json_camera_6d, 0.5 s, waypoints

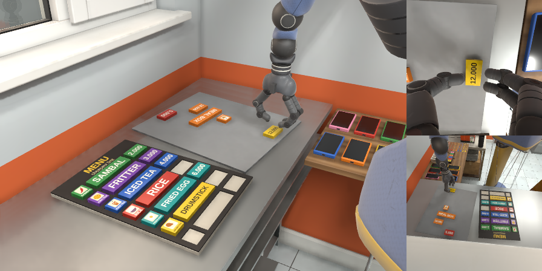R 241 -44 1327, -1 87 49, 80 30 -52, 38, tips 0 -31 159, 15 29 161, -15 30 160. Base. Camera 661, 0 -87 -49
{"arm": {"position": [0.241, -0.044, 1.327], "rotation": [0.597, -0.386, 0.703, 0.802, 0.300, -0.516], "gripper": 0.038, "thumb": [0.000, -0.031, 0.159], "index": [0.015, 0.029, 0.161], "middle": [-0.015, 0.030, 0.160]}, "base": [0.000, 0.000, 0.000]}

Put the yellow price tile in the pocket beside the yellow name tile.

{"arm": {"position": [0.238, -0.018, 1.340], "rotation": [0.597, -0.388, 0.702, 0.802, 0.301, -0.516], "gripper": 0.038, "thumb": [0.000, -0.030, 0.159], "index": [0.015, 0.029, 0.161], "middle": [-0.015, 0.029, 0.160]}, "base": [0.000, 0.000, 0.000]}
